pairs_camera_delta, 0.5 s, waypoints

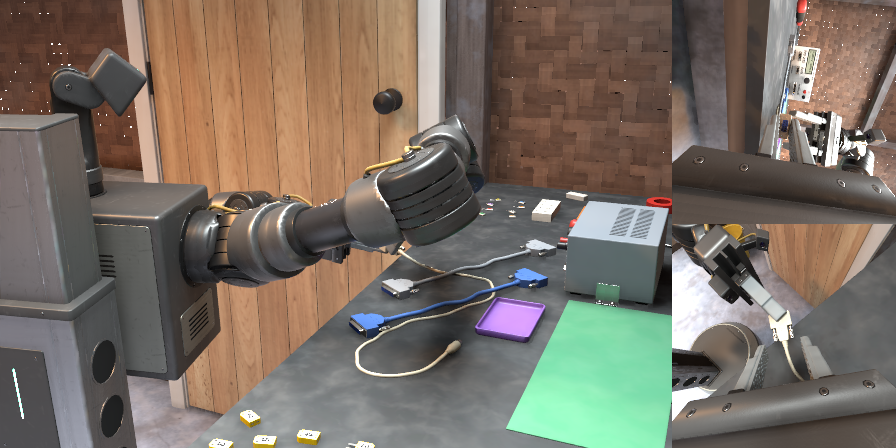R 124 34 1354, -32 57 76, 83 -23 52, 46. L 89 34 1407, 92 21 -33, 4 -89 -45, 14. Camera 523, -4 -95 -32

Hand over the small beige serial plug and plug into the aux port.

R: position x=-20 y=+5 z=+37 rotation rx=+0.3 ry=-0.6 rz=-0.6 | L: position x=-1 y=+0 z=+0 rotation rx=+0.0 ry=+0.0 rz=+0.0 grip=-14
